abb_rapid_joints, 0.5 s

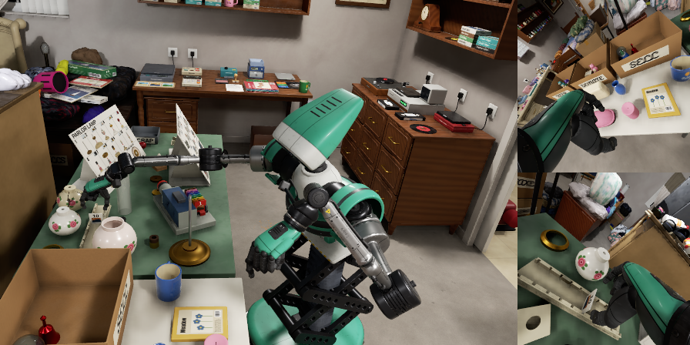R joints 90 43 -59 50 47 -58 26, 766 -449 826, 9 -9 -99, 94 -33 12, 39, tips 15 10 124, 15 84 126, 6 43 74, -10 40 66, -21 39 60. L joints 79 70 -18 118 78 -106 35, 479 325 1045, 0 -1 -100, -100 -1 0, 37, tips 15 -11 124, 15 -83 126, 6 -43 74, -10 -40 66, -21 -39 60. Torso joints 127. Base. Camera 901 957 1701, -46 -76 -46, -88 48 8
T_ROB_R: MoveAbsJ [90.2,42.8,-58.6,50.3,47.3,-58.1,25.9], vmax, fine, tool0;
T_ROB_R: g_MoveTo 38.6;
T_ROB_R: Set_thumb [15.1,9.9,124.0];
T_ROB_R: Set_index [14.8,83.9,125.6];
T_ROB_R: Set_middle [6.4,43.1,73.7];
T_ROB_R: Set_ring [-9.9,40.4,65.9];
T_ROB_R: Set_little [-21.3,38.8,59.9];
T_ROB_L: MoveAbsJ [79.4,70.3,-18.3,118.1,77.7,-105.6,34.5], vmax, fine, tool0;
T_ROB_L: g_MoveTo 37.1;
T_ROB_L: Set_thumb [15.0,-11.0,124.2];
T_ROB_L: Set_index [15.1,-82.8,125.5];
T_ROB_L: Set_middle [6.4,-43.3,74.0];
T_ROB_L: Set_ring [-9.7,-40.0,66.2];
T_ROB_L: Set_little [-21.2,-38.7,59.5];
Set_torso [127.4];
Set_base [0.0,0.0,0.0];

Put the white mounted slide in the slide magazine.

T_ROB_R: MoveAbsJ [88.0,41.6,-59.6,49.5,44.7,-56.0,27.3], vmax, fine, tool0;
T_ROB_R: g_MoveTo 38.8;
T_ROB_R: Set_thumb [15.2,9.7,124.1];
T_ROB_R: Set_index [14.9,84.1,125.6];
T_ROB_R: Set_middle [6.4,43.1,73.8];
T_ROB_R: Set_little [-21.1,38.8,60.0];
T_ROB_L: g_MoveTo 37.3;
T_ROB_L: Set_thumb [14.3,-10.8,124.2];
T_ROB_L: Set_index [15.3,-83.0,125.5];
T_ROB_L: Set_middle [6.4,-43.3,74.1];
T_ROB_L: Set_ring [-9.8,-40.2,65.6];
T_ROB_L: Set_little [-20.9,-38.8,59.6];
Set_base [0.1,0.0,0.0];
